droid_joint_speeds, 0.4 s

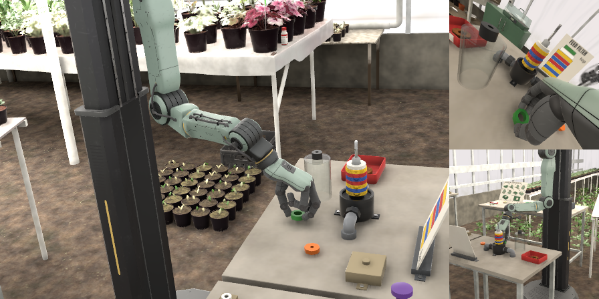R joints 25 -5 99 20 -62 -35, 511 -115 32, 0 0 -100, 100 9 0, 30, tips 20 31 148, 31 81 150, 8 79 149, -13 48 76. Torso joints 812. Base. Camera 973 -1481 815, -41 83 -37, 91 40 -9

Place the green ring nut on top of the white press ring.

[-0.12, 0.21, 0.33, 0.10, -0.61, -0.13, 0.87, -0.001, -0.001, 0.002, 0.000, -0.005, 0.000, 0.001, -0.003, -0.001, 0.000, 0.003, -0.012, 0.000, 0.000, 0.000, 0.000]
